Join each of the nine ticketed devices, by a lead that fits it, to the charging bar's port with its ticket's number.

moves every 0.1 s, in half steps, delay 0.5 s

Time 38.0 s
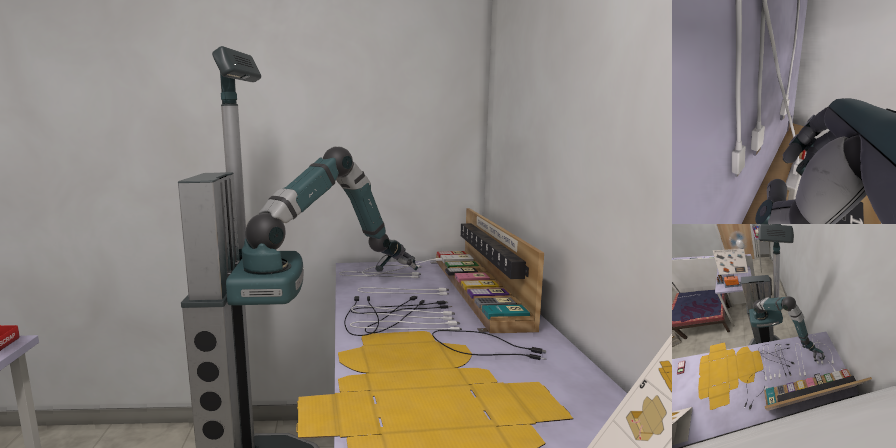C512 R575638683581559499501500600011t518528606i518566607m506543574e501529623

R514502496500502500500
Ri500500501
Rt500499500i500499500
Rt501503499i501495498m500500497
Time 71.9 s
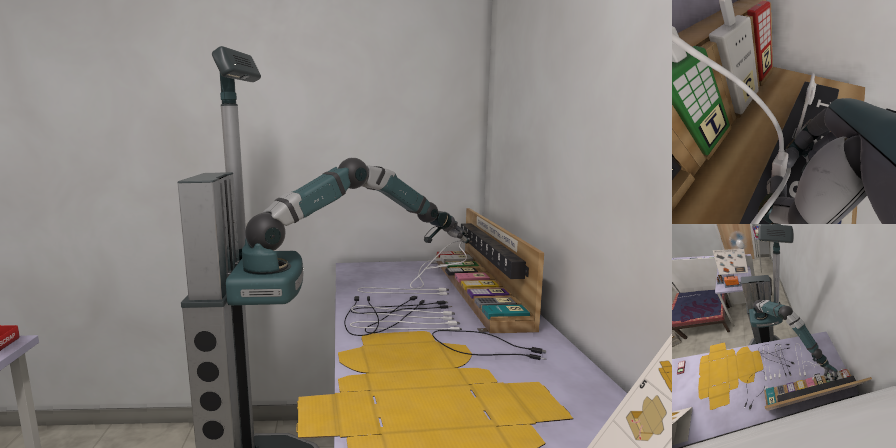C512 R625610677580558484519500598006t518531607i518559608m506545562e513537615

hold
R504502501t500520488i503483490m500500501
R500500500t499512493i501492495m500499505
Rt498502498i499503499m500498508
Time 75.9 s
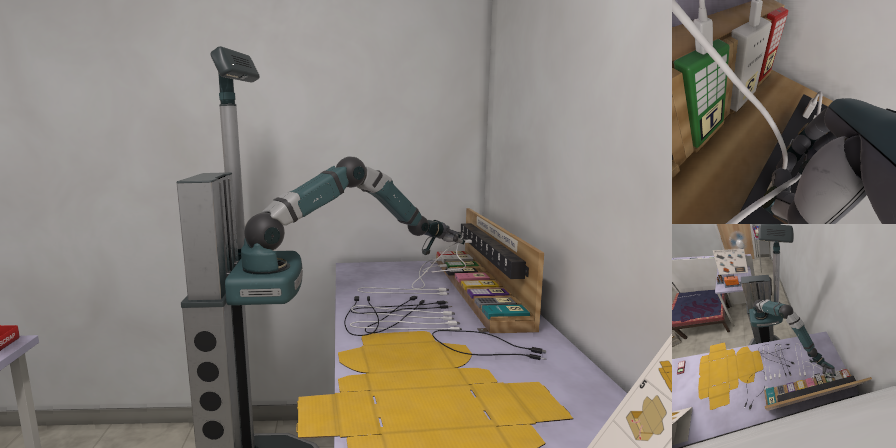C512 R622611677593534489511501599000t519537603i520549605m507544568e512537616

R511504501500500500500t498488504i496518503m500500506
R505502503t498488505i496518505m500501506
R499500504t497489504i496513502m500501503
R492484502500500506500t497490504m500501503
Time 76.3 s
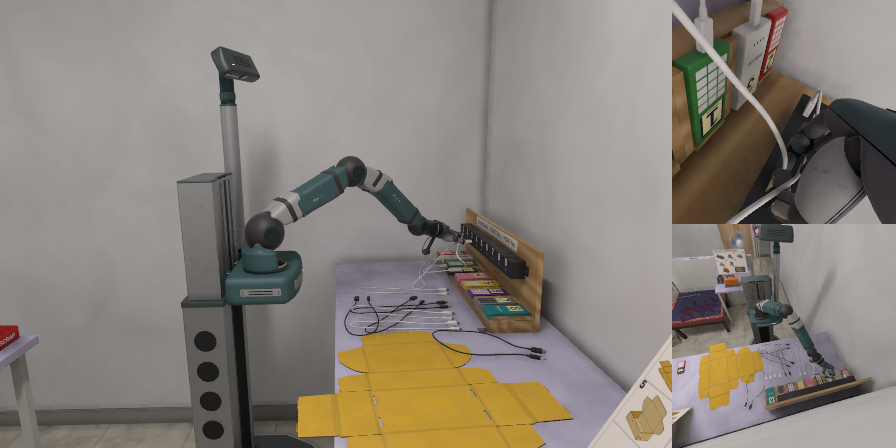C512 R622610677593534489511501599000t519537603i521550605m506544566e512536616

R486468502502502514500t498493502i499503500m500501501
R477458498506506529500t500506498i501493498m500500499
R469458494508512545500t502516494i503484494m500500497
R473464493509514547500t501503500i501495500m500500499
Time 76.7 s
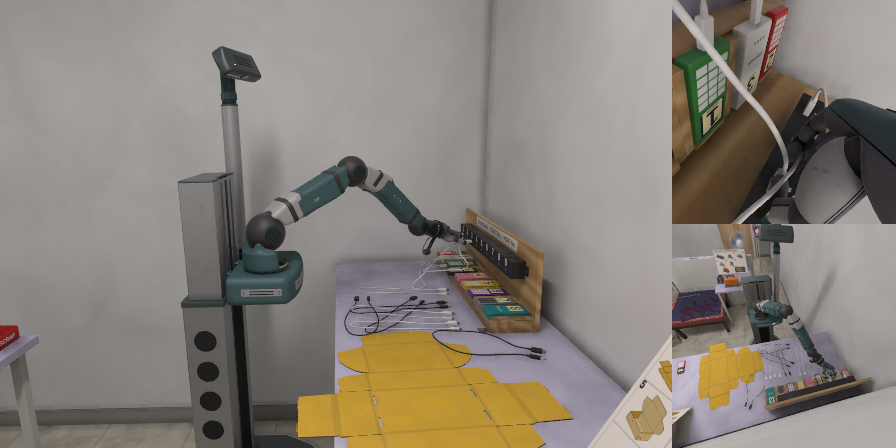C512 R622610677593534490511500599011t519530604i517569608m506543574e512536615

R480472493506514538500t501505499i501495499m500500499
R491486496503508520500t500494503i499505503m500500501
R497496497m500500501
R501500498501502502500
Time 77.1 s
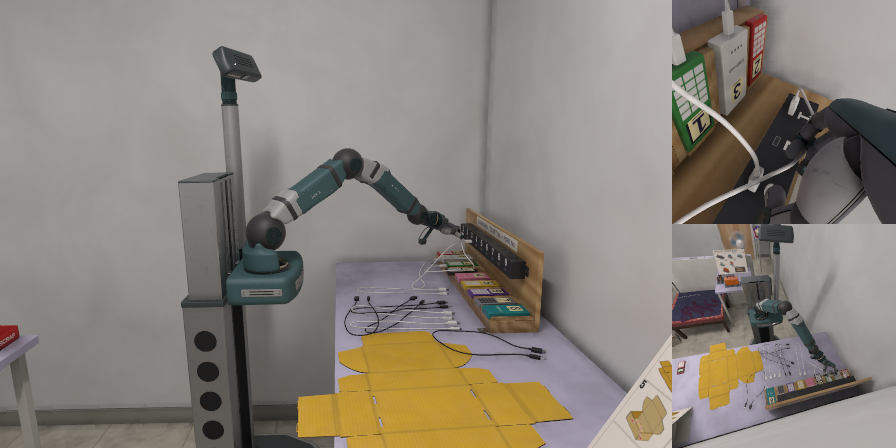C512 R618604677587548488514500599016t517526606i517570607m506544574e508530614

hold
Rt500499500
R498500499t499495500i499504500
R485500490502502506500t499494500i499505500
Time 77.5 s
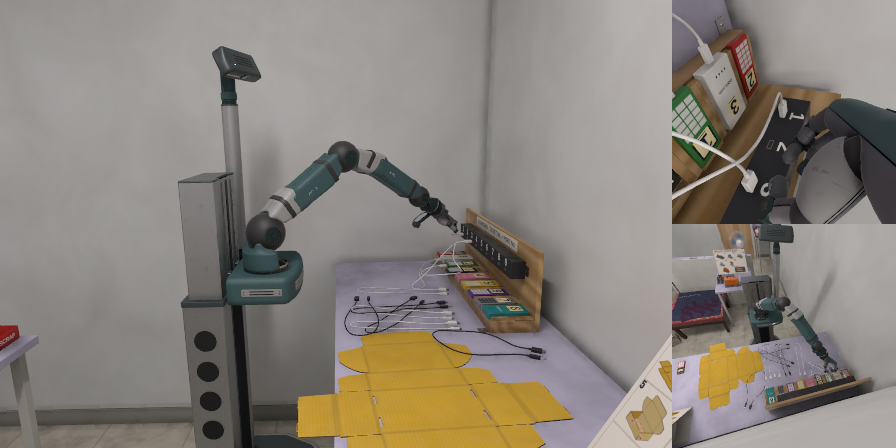C512 R613600676573567484522500598010t518530606i518565607m506544573e505524612

R470500479504508514500
R452500467506514523500t500498500
R439504458508518529500
R437512450513524532500
R440520446515530533500
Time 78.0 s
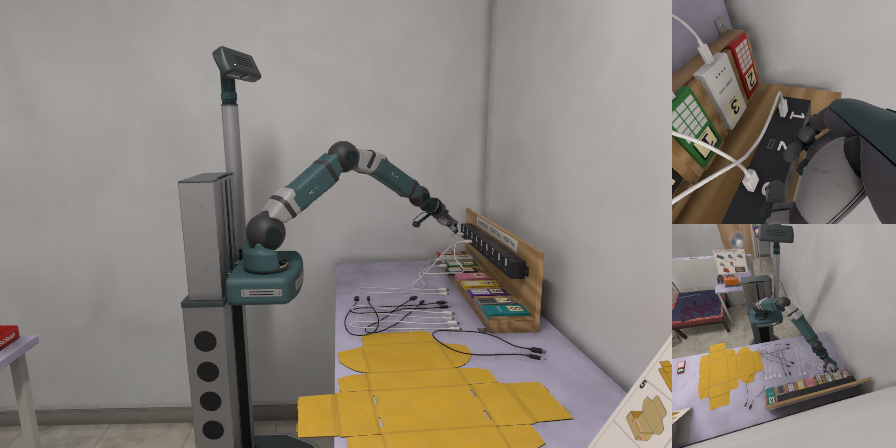C512 R613600675572567484522500598015t517526607i517568608m506544574e505524612

R446528446515534533500
R453532448515534533500
R464528458513530526500
R475520469509522518500
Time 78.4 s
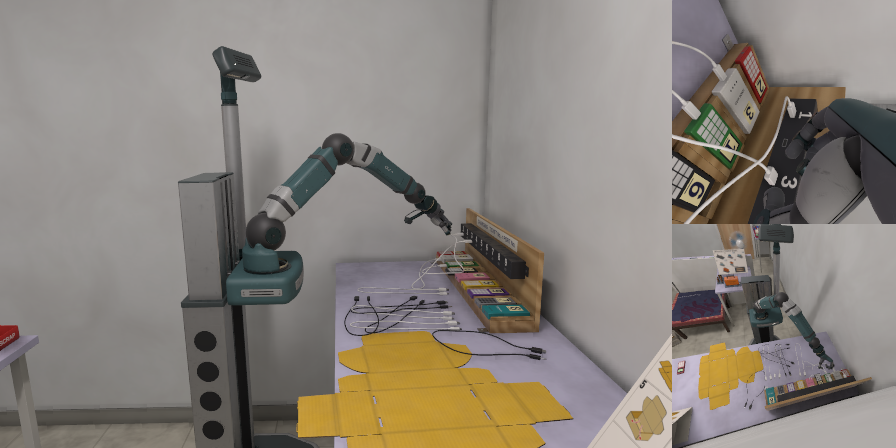C512 R603601669560578481531499595022t517521607i517572608m506544574e500517608

R487510483504512509500
R496504493501504504500
hold
hold
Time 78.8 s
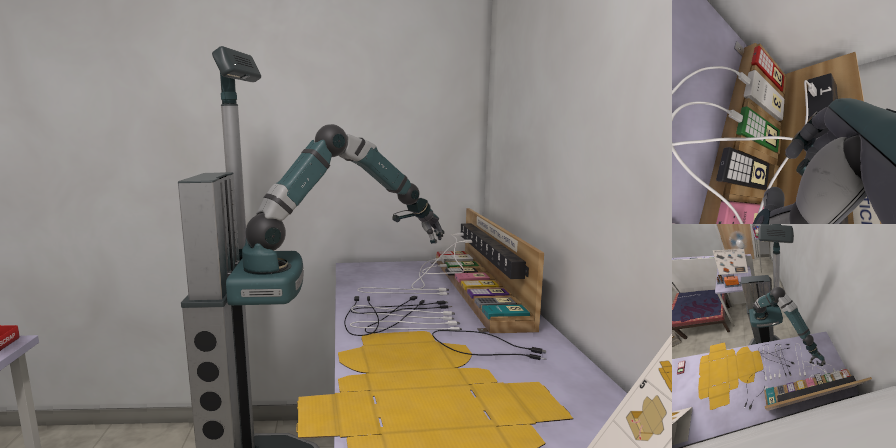C512 R590607658534592480553499585022t517521607i517572608m506544574e496511604

R510500497507512504500
R521502494517526510500
R531504492524538512500
R536506488531546515500
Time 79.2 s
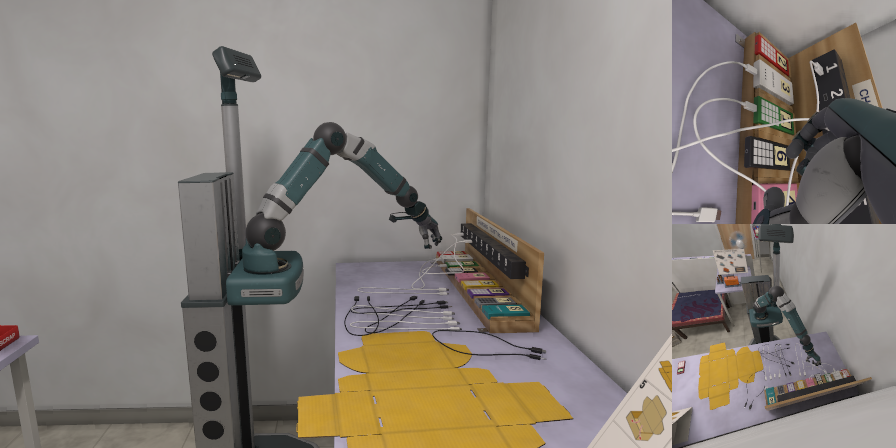C512 R586610653525595481562500579022t517521607i517572608m506544574e495510602

R538506486533548516500
R538504486533548516500
R537506484533548514500
R537506484533548514500
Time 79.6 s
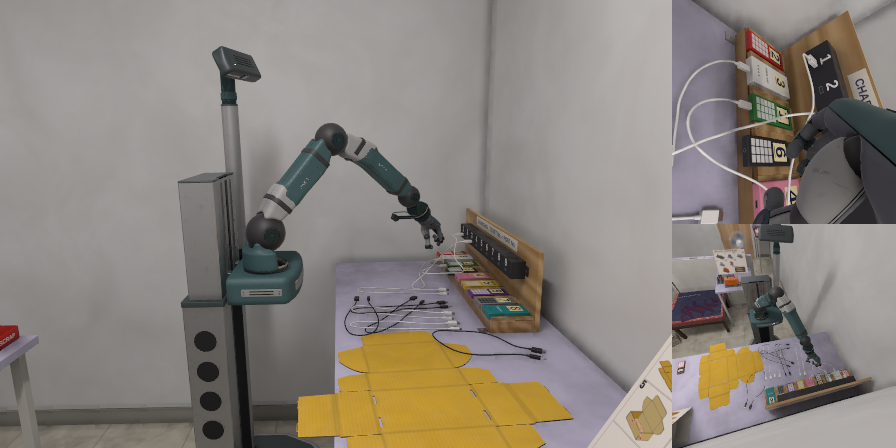C512 R588611653519597485569498572022t517521607i517572608m506544574e497511602

R537508484533548514500
R537510484533546514500
R528524488525536510500
R517536493516522504500
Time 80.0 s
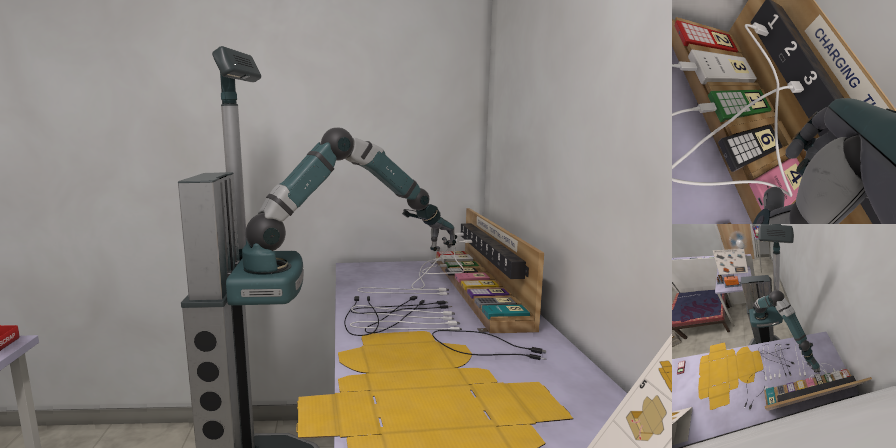C512 R595612651506600503590493543022t517521607i517572608m506544574e501514601

R508544498507510502500
R504544499502502499500
R502540499
R500534500
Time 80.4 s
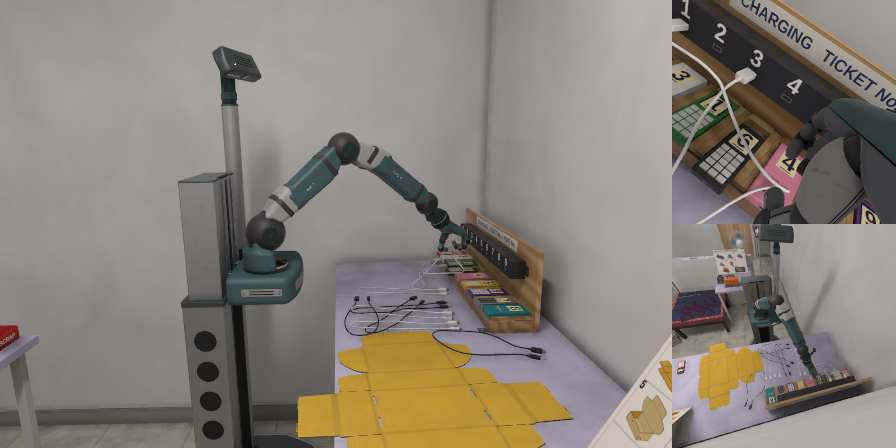C512 R603614649500596527600498507022t517521607i517572608m506544574e506518600

R500520500
hold
hold
hold
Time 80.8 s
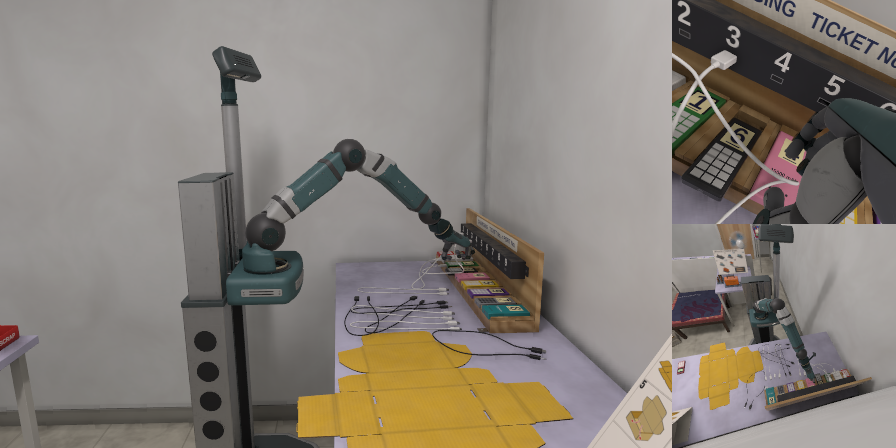C512 R606622649501594534600500497022t517521607i517572608m506544574e510523601

Rt501505500i501495500
hold
Rt500505500i500495500
Ri501495500
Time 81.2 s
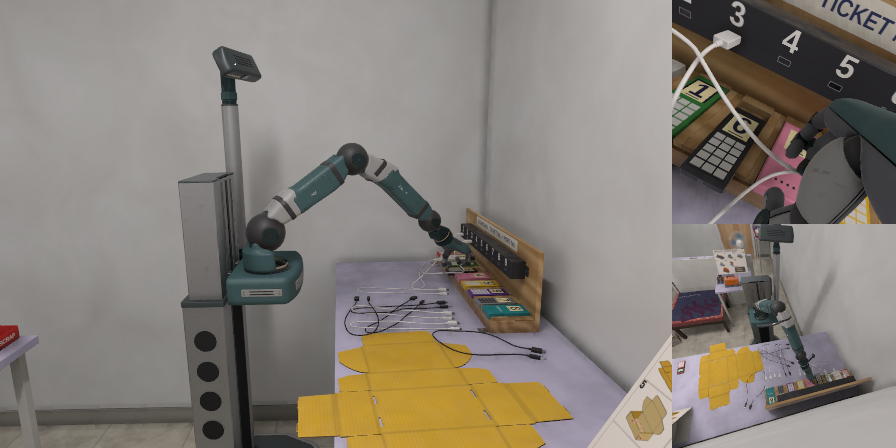C512 R606627649501594534600500497022t517521607i517572608m506544574e511525602

Ri501495500
Rt500501500i501495500
Rt500503500i500495500
Rt500504500i500495500
Rt500504500i500495500
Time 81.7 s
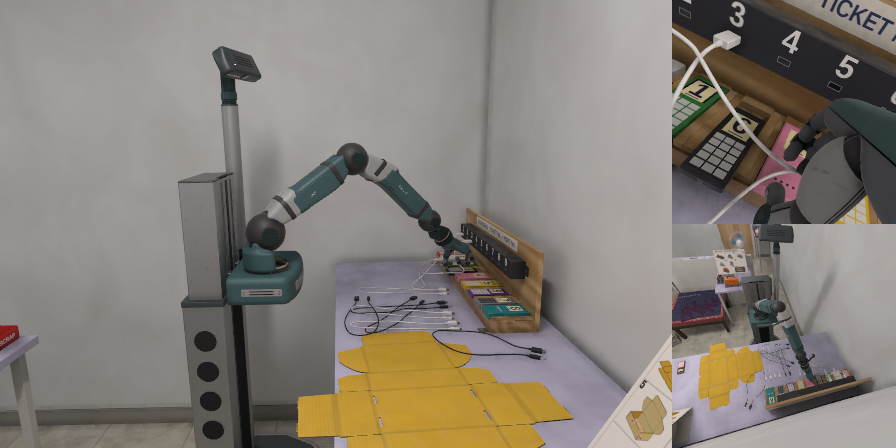C512 R606627649501594534600500497015t518526607i517568608m506544574e511525601

Rt501504499i501495500
Rt501504499i501495500
Rt500503500i500495500
Rt500503500i501495500
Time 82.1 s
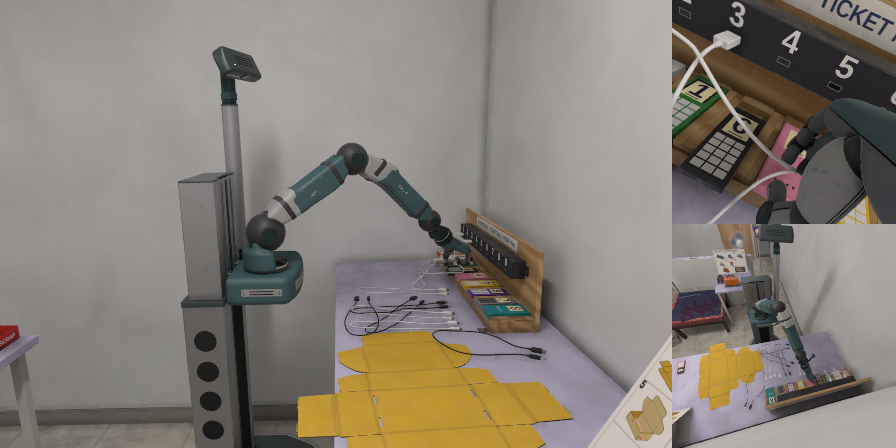C512 R606627649501594534600500497010t517528607i518562608m506544574e511525601

Rt500503500i501495499
Rt500504500i501495499
Rt500504500i500496499
Rt500504500
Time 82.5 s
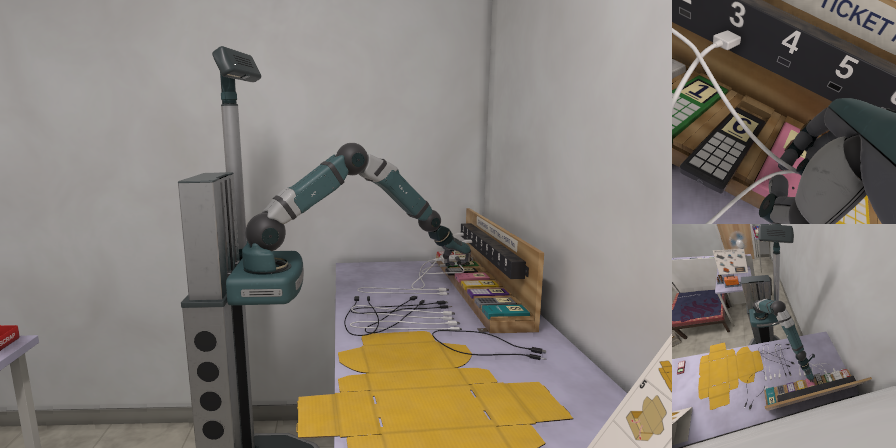C512 R606627649501594534600500497002t518533606i519556608m506544574e511525601

Rt500505500
Rt500506499
Rt500506499
Rt500506498
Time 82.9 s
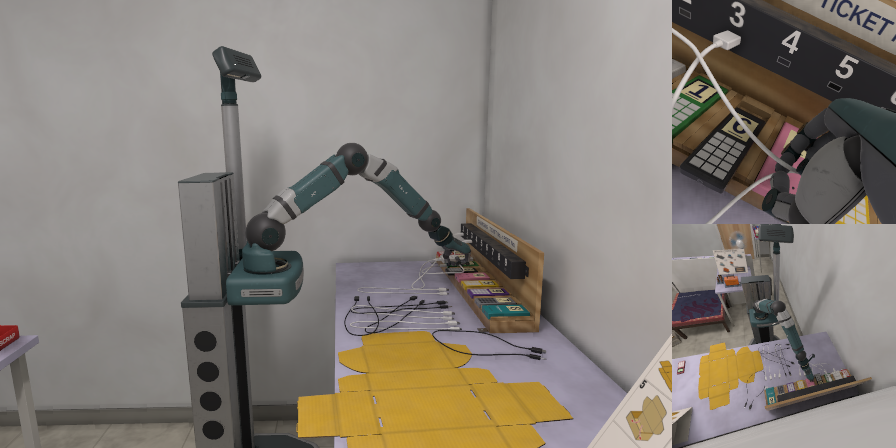C512 R606627649501594534600500497000t518537607i520550608m506544574e511525601

Rt501506499
Rt501507499
Rt501502498i501498498
Rt501505496i501495496m500500499
Rt502507495i502492495m500500497
Rt502509494i502491494
Rm500500497
Rt501509495m500500497
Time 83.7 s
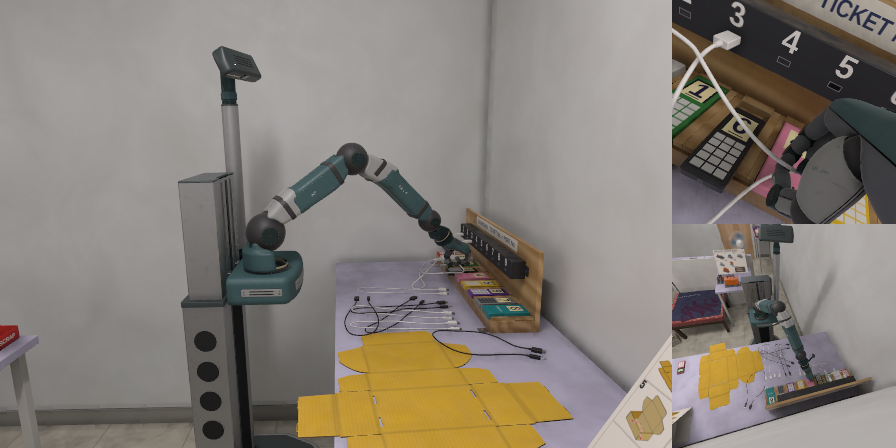C512 R606627649501594534600500497000t517541609i519551609m506544574e511525601

Ri502492495m500500497
Rt501505498i501497498m500500497
Rt501502498i501500499m500500497
R489498507m499500500
R470496520502498501500m500500502
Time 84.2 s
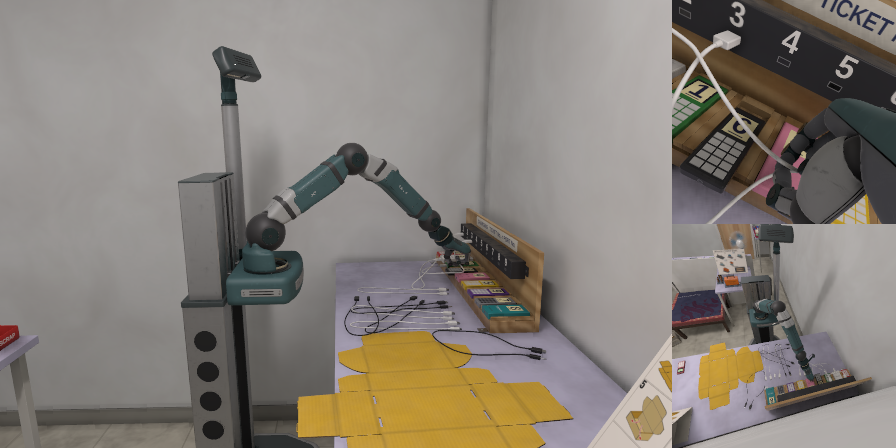C512 R606627649501594534600500497000t517541607i519551608m507544571e511525601

R453494533502496501500m500500502
R440494541504494501500t500503499i500496498
R436498548506494500500t501506497i501493496
R440504553506494500500t501508496i501491495m500500498
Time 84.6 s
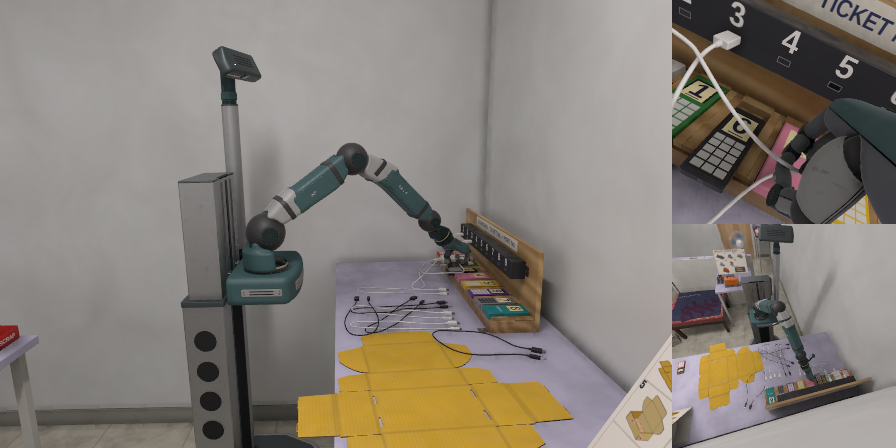C512 R606627649501594534600500497000t517541607i520552608m507544567e511525601

R446510560508494500500m500500497
R450516563508494500500m500500497
R453524564509496502500t502509496m500500497
R458528567509496502500m500500497
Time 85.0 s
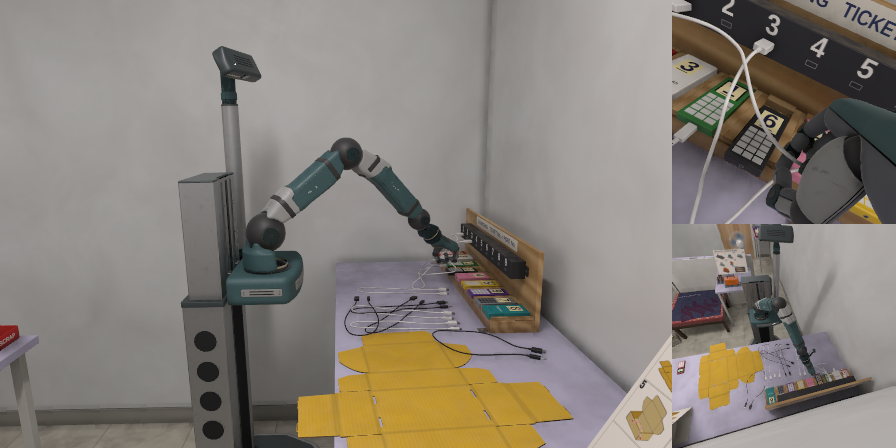C512 R595626656500593537600500501000t517541607i520552608m506544569e507521604

R464532567509494502500i502492495m500501498
R470536568508494500500
R475540569506494500500m500501499
R479542568506494500500
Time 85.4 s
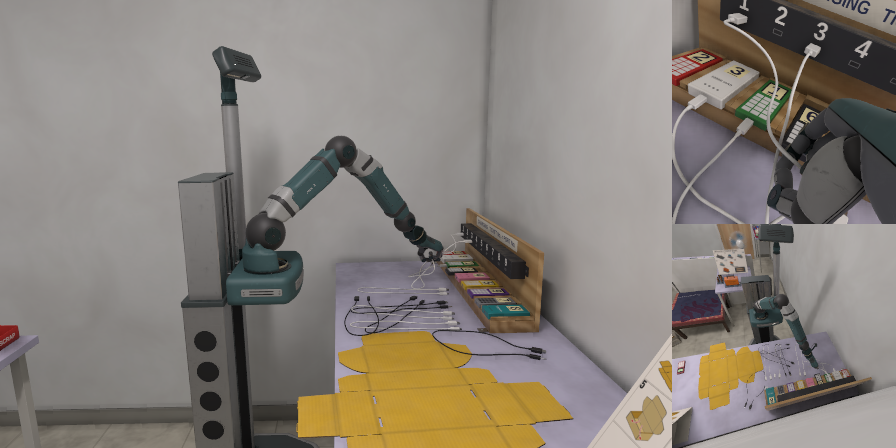C512 R584628669498591542600500505000t516541607i519551608m506544566e503520609

R483540562504494501500
R487534551502494501500
R490522534502496499500
R496510516
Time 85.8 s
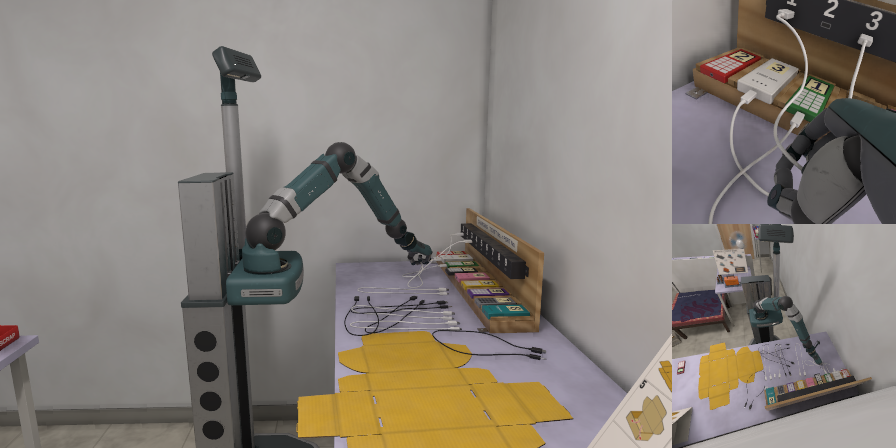C512 R577636683496588547600500509000t516542607i519551608m507545563e503525616

hold
hold
hold
hold
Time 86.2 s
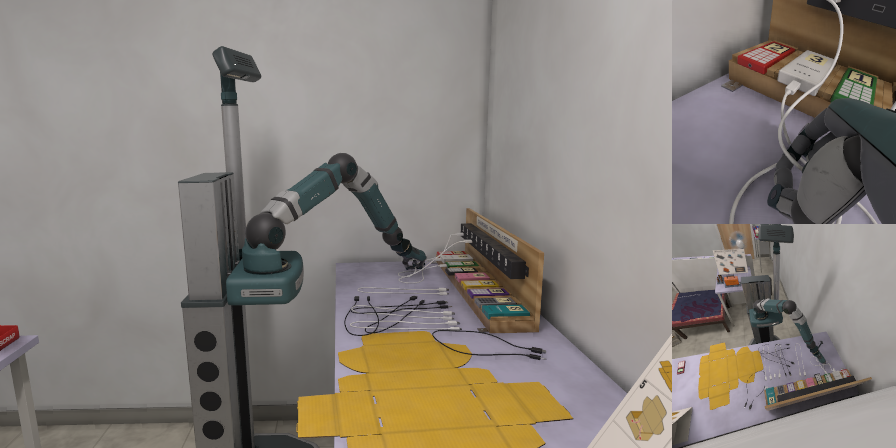C512 R573644696493587549599501513000t516542607i519551608m507545563e504534624

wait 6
Rt502505499i501494499m500500501
Rt502491510i498510511m500498504
Rt499470516i496529516m500499506
Rt499464514i497536513m500501508
Rt499469508i498531506m500500506
Rt499484502i499520501m500500505
Ri499514500m500499504
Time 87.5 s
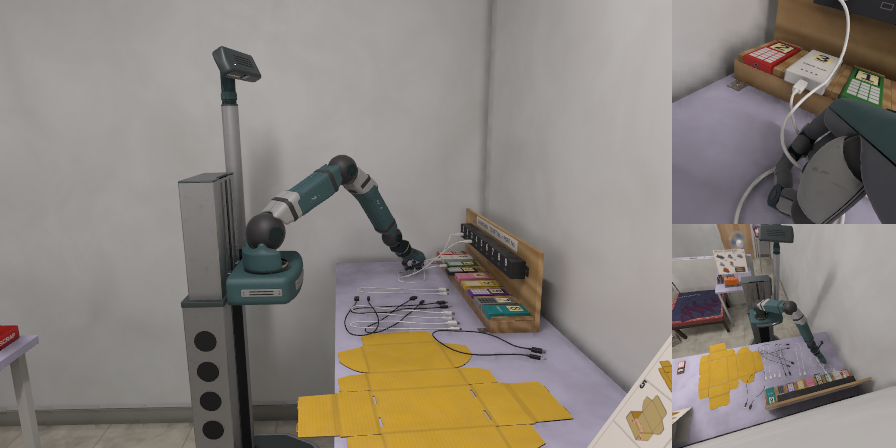C512 R573644697493587549599500514000t516541607i519551609m507545563e504535625

Rt499497499i499510499
Rt499496500i499508499
hold
R500498500496496499500t499495500
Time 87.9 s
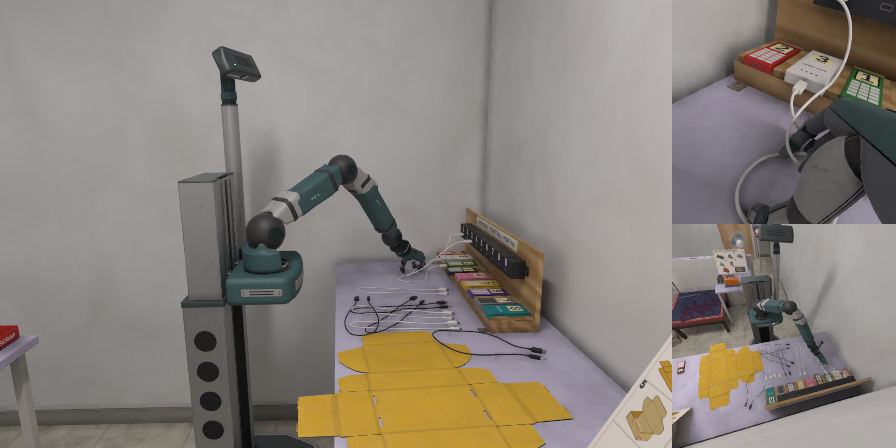C512 R573644697493587549599500514041t516508624i516583625m507545571e504535625

R498492499489490497500t499494499
R498488499484484496500t499497500i500501500
R498486501482484496500t500509500i501489501m500500498
R498490501487488497500t501521500i501478501m500500497
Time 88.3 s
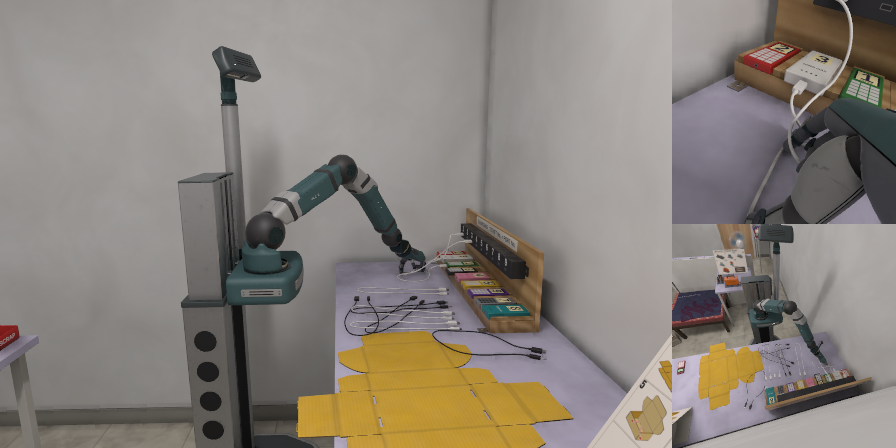C512 R573644697493587549599500514049t516504624i515593626m507544574e504535625

R498496501494494500500t501500500i500498500m499500500
R500498500m500500501
Rm500500502
hold
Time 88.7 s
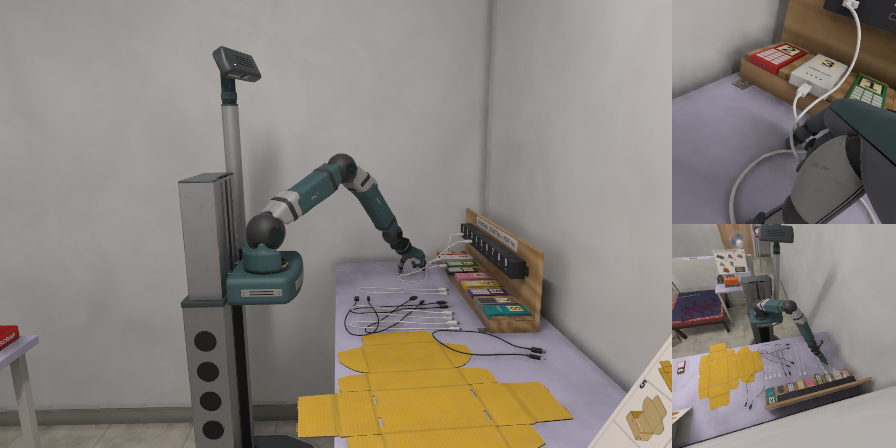C512 R573643696492590542598499520056t515500624i515598625m507544575e503534624

R499490498498498499500
R498470499493492498500
R495448497488486495500
R492434492484480494500
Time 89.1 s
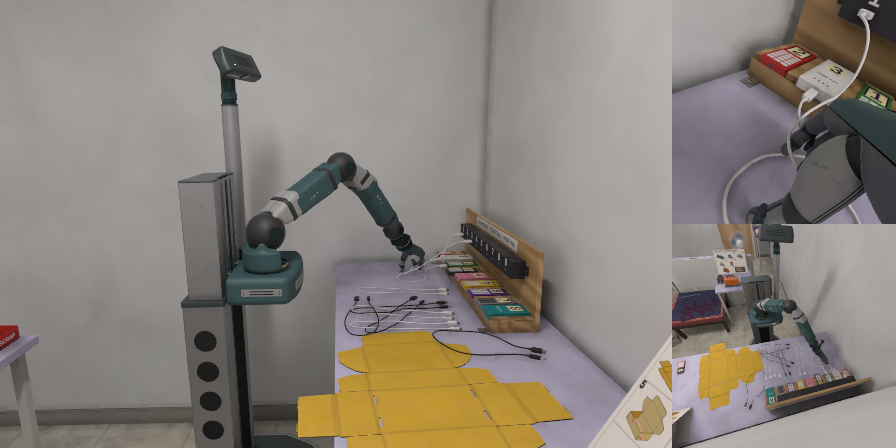C512 R572642696490593536597500526045t516506625i515589626m506544574e503533624

R482432480481476491500
R467440463478470487500
R456448452476468488500
R450456443476466488500
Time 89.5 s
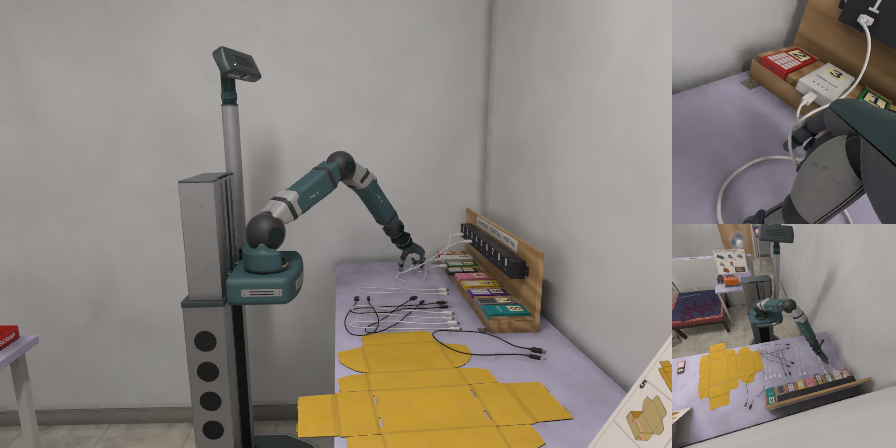C512 R572639696490594534596500528051t516502625i515592625m506544574e502531624

R455466446478468487500
R464474458483476490500
R476484473488484495500
R489494489
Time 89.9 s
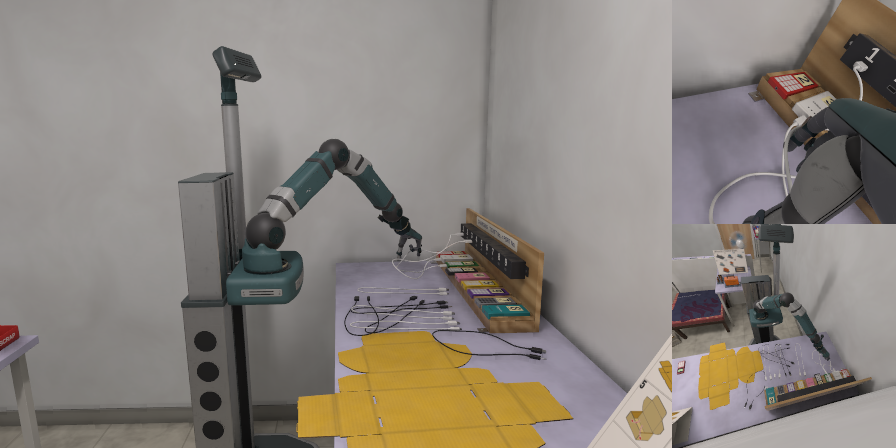C512 R568626691493598519589498545051t516502625i515592625m506544574e497521619

R495500497
hold
hold
hold
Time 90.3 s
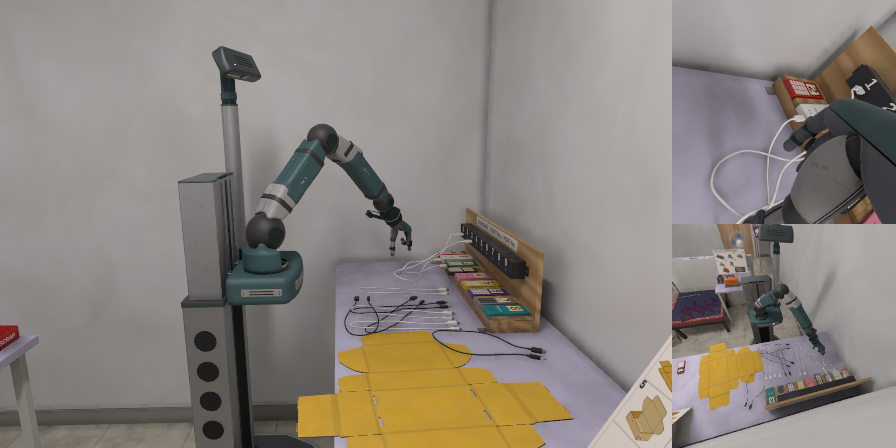C512 R559618679500600503577498564052t516502625i515592625m506544574e489510611

hold
hold
R490502492490488501500i500499500
R480506487477474500500t500507501i501492501m500500499
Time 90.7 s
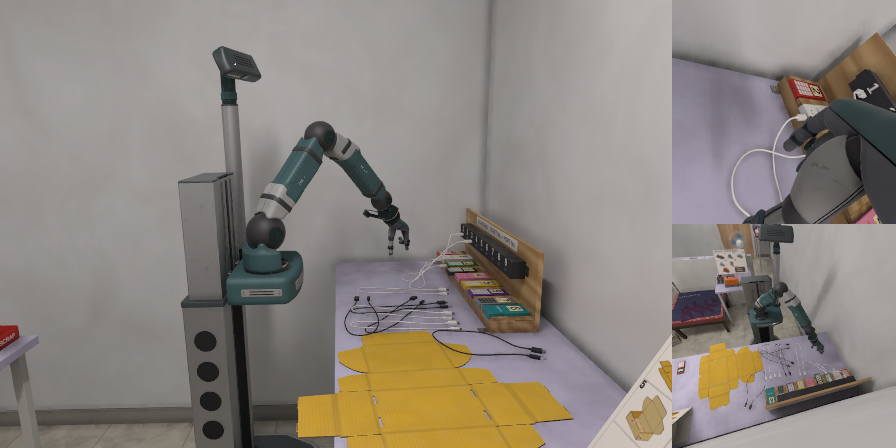C512 R558617678500600500575500566052t516502625i515592625m506544574e487508610

R470508481469464500500t499502500i500498500m499500500
R463510477466456503500t500509500i501491500m500500499
R460510475464452503500t500498499i500503499m500500501
R460510475464448505500t500505500i500494500m500500499
R460510475465448507500t500495500i500505500m500500501
R460512473467448509500
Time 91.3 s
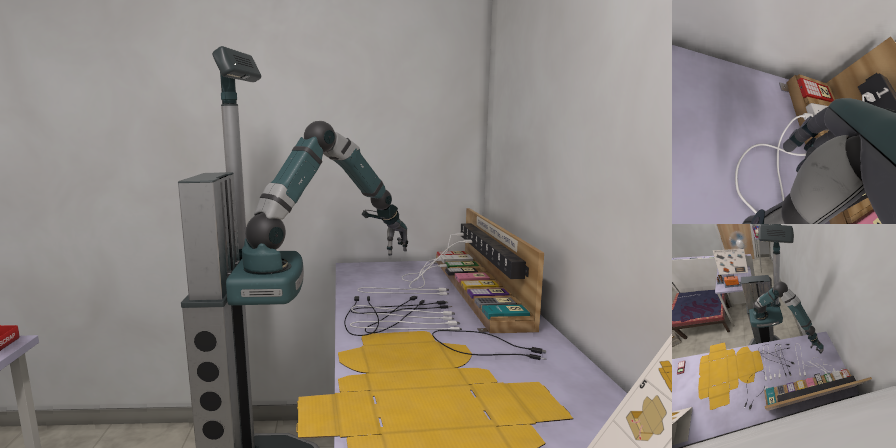C512 R556618676500600492569505572049t516503625i515590626m506544574e487508611

R460512473470446510500i500505500
R460512475472446512500
R462512475474446513500
R462512473475444515500
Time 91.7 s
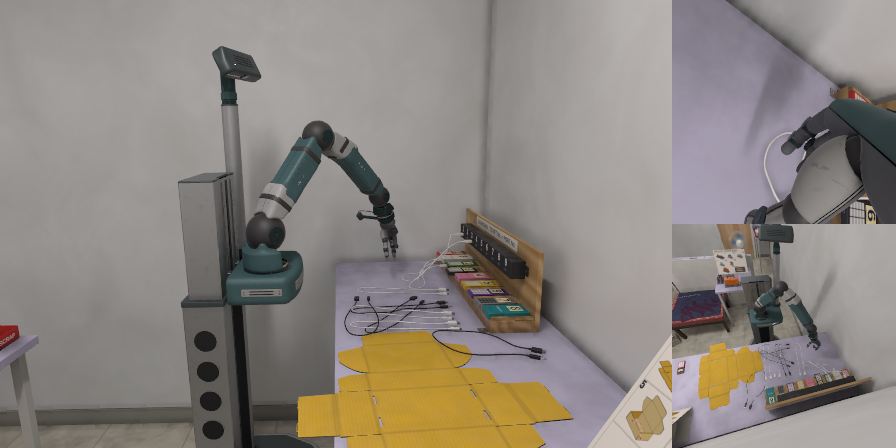C512 R548620670506594468540528588044t515507625i515587625m506544574e486508612

R460512473477444516500
R460512473478446518500
R461512471480446520500
R463512470481444522500
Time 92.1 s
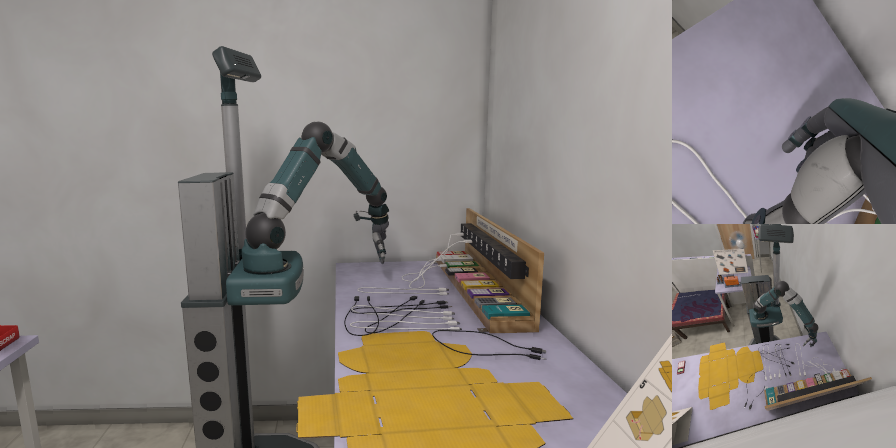C512 R539622664516586451501549587049t515503625i515590626m506544575e485509614

R461512469483444523500
R461512471484446525500
R461512471484446527500
R463512468487446530500
